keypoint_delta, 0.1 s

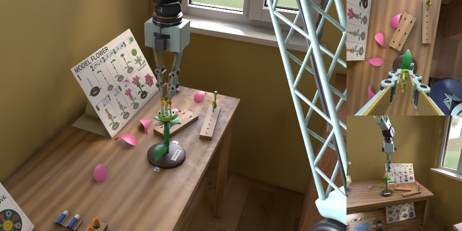R -11 683 1137, 0 100 -1, 92 -1 -39, 16. Base. Camera 943, 1 57 82, 100 -1 0

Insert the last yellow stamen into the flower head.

R500500500 B500500500
